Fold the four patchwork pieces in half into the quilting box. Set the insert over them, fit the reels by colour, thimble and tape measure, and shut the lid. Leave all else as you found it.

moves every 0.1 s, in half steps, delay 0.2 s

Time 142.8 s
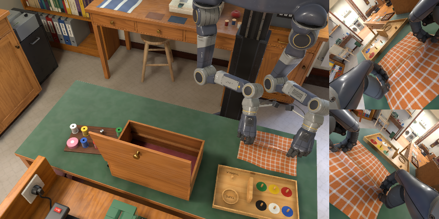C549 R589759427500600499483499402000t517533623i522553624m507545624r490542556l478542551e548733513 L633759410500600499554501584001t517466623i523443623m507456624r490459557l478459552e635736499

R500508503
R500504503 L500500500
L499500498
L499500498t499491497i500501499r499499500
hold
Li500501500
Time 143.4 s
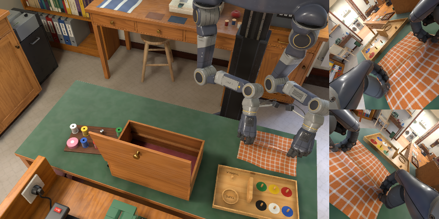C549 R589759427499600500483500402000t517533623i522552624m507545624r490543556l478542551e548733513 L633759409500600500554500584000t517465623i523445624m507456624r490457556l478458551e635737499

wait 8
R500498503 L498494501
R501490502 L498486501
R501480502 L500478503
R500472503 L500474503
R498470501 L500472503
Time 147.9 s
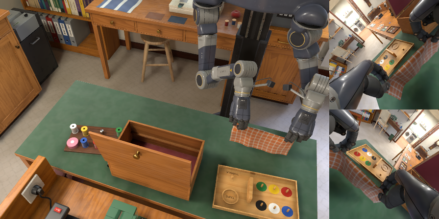C549 R573724422501600500485500401000t517533623i522552624m507545624r490543556l478542551e548726497 L619724405500600500553500585000t519463622i523445624m507456624r490457556l478458551e664729468

B504472501
B507458502
B509449502
B510445502
B509447502
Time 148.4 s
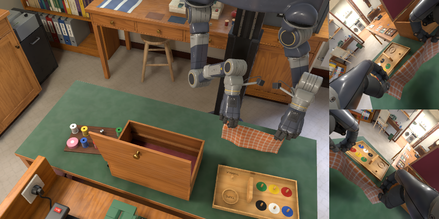C549 R561724425500600500485500401000t517533623i522552624m507545624r490543556l478542551e538726500 L606724409500600500552500585000t519463622i523445624m507456624r490457556l478458551e654729471

B508455502
B506466501
B503480501
hold
hold
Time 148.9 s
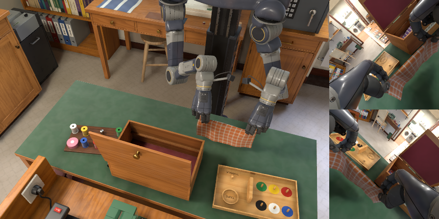C549 R536724431501600500486500401000t517533623i522552624m507545624r490543556l478542551e511726506 L581724415501600500552500586000t519463622i523445624m507456624r490457556l478458551e627729479

hold
hold
hold
hold
hold
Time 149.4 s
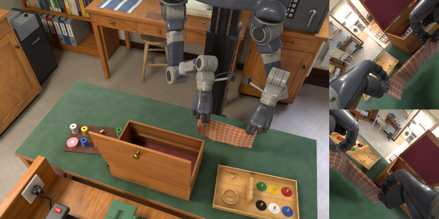C549 R537724431501600500486500401000t517533623i522552624m507545624r490543556l478542551e511726506 L583724415500600500552500586000t519463622i523445624m507456624r490457556l478458551e627729479

hold
hold
hold
hold
hold
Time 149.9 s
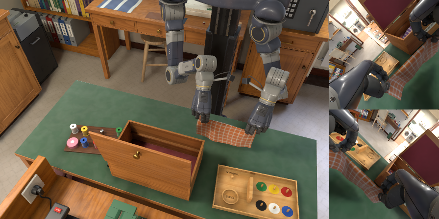C549 R537724431501600500486500401000t517533623i522552624m507545624r490543556l478542551e511726506 L583724415500600500552500586000t519463622i523445624m507456624r490457556l478458551e627729479

hold
hold
hold
hold
R488490507 L488488507
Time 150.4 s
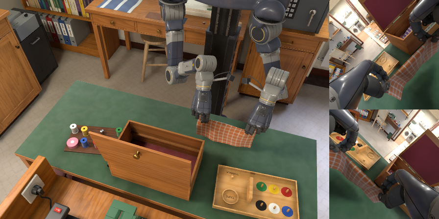C549 R537724431501600500486500401000t517533623i522552624m507545624r490543556l478542551e511726506 L583724415500600500552500586000t519463622i523445624m507456624r490457556l478458551e627729479

R475478510 L475478510
R459466512 L459468512
R449460513 L449462513
R444458513 L445458511
R445462511 L443460509
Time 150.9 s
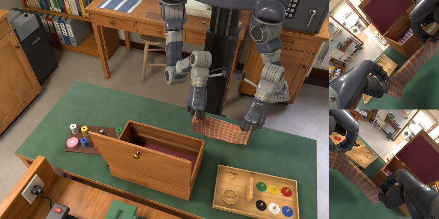C549 R529718433501600500486500401000t517533623i522552624m507545624r490543556l478542551e509725504 L575718417500600500552500586000t519463622i523445624m507456624r490457556l478458551e627725470

R444464506 L444464506
R444466503501502502500 L444468503
R444470501 L444470501
R444474501 L444474501500502500500
R446478499 L445480498e471470460
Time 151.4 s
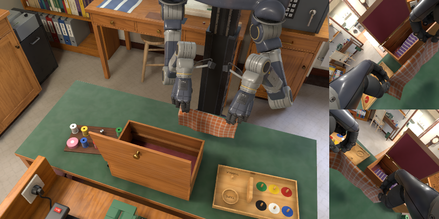C549 R516709434500600500485500401000t517533623i522552624m507545624r490543556l478542551e505722500 L561709418500600500552500586000t519463622i523445624m507456624r490457556l478458551e623718457

R445484498 L446484497e470472465
R444488493 L445486495e466476470
R443490489 L443490489e465478475
R441492483 L441492483
R438492480 L440492479
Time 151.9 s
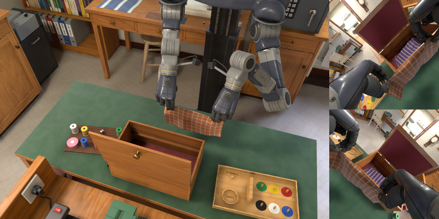C549 R501705432500600501485501401000t517533623i522552624m507545624r490543556l478542551e500719497 L546705416500600500553500585000t519463622i523445624m507456624r490457556l478458551e614710446

R439492477 L440492476
R440492473 L440494473
R442496472 L442494472
R444496471 L445496469
R449498471 L451498470
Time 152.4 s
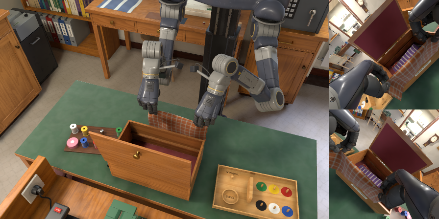C549 R483703424500600501485501401000t517533623i522552624m507545624r490543556l478542551e492714493 L528703408501600501553499585000t519463622i523445624m507456624r490457556l478458551e600702439

R455504472 L455504472
R459520474 L460520473
R465536475 L466536476e488500502
R472538481 L475538481
R482530486 L483530485
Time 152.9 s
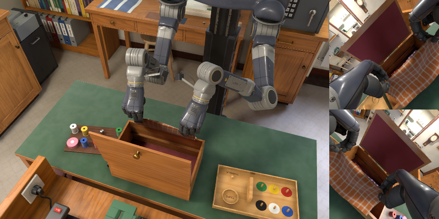C549 R471706417500600501485501401000t517533623i522552624m507545624r490543556l478542551e488711492 L516706400500600501553499585000t519463622i523445624m507456624r490457556l478458551e593698437

R492516493 L492516493
hold
L502500503
hold
hold
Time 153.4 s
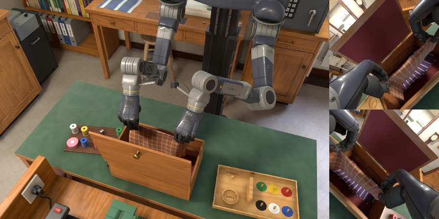C549 R468712414500600501485501401000t517533623i522552624m507545624r490543556l478542551e487712493 L513711397500600500552500585000t519463622i523445624m507456624r490457556l478458551e592699438

L501498502
hold
hold
hold
R502508503 L502508503
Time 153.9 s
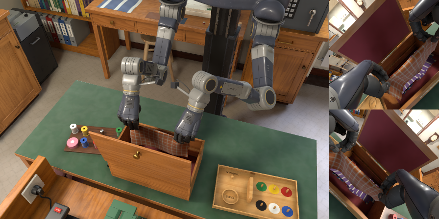C549 R468712414500600500485500401000t517533623i522552624m507545624r490543556l478542551e487712493 L513711397500600500552500585000t519463622i523445624m507456624r490457556l478458551e592699438

R502518503 L502518503
R504530505498500501500 L504530505
R504538505 L504538505
R507540505 L505542503
R505538503 L507542505
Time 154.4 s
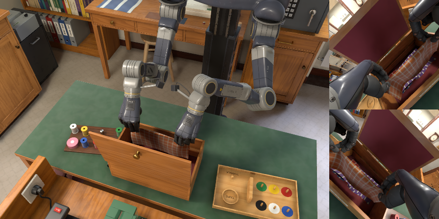C549 R468718414500600500485500401000t517533623i522552624m507545624r490543556l478542551e489716496 L513718398500600500552500585000t519463622i523445624m507456624r490457556l478458551e594703440

R504532505 L505532503
R504524505 L502522503498500501500
R502512503 L502512503
hold
hold
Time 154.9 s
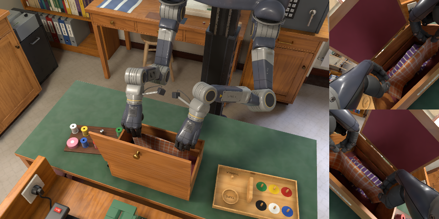C549 R469726415500600500485500401000t517533623i522552624m507545624r490543556l478542551e490720500 L514726398500600500552500585000t519463622i523445624m507456624r490457556l478458551e596708443

hold
hold
R500502500 L500502500
R499508498 L500508500
R499510498499500498500 L500512500
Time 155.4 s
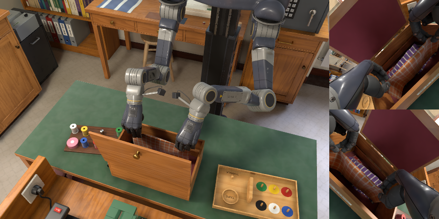C549 R469726415500600500485500401000t517533623i522552624m507545624r490543556l478542551e490720500 L514726398500600500552501585000t519463622i523445624m507456624r490457556l478458551e596708443

R499510498 L499510498
R499508498 L499508498
R499508498 L499508498
R499508498 L500510497
R499510498 L500510497502500499500
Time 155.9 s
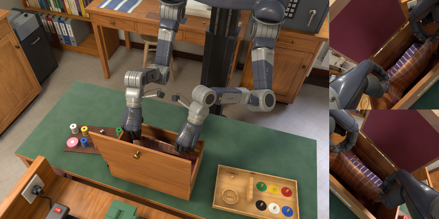C549 R469729414501600499485500401000t517533623i522552624m507545624r490543556l478542551e490720501 L514729397500600500552500585000t519463622i523445624m507456624r490457556l478458551e596709444

R499508498 L500508497
R499508496 L498506497
R499508496 L499508496
R499506496 L499508496
R499508496 L499508496
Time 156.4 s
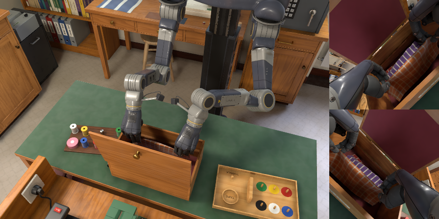C549 R468732412500600499485499401000t517533623i522552624m507545624r490543556l478542551e491721501 L513732396500600500552499585000t519463622i523445624m507456624r490457556l478458551e595709444

R498508494 L499506496
R498506494 L499506496
R498504494 L498506494
R498506494 L498506494
R498506494 L498506494
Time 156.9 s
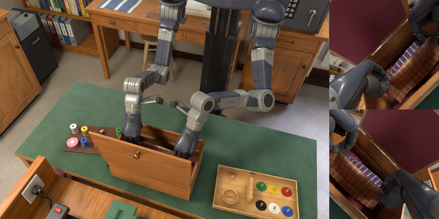C549 R468734410500600499485499401000t517533623i522552624m507545624r490543556l478542551e490720501 L513734394500600501552499585000t519463622i523445624m507456624r490457556l478458551e595709445

R498506494 L498506494e501494494
R498506494 L498506494
R498506494 L499504493
R498506494 L498506494
R498506494 L498506494
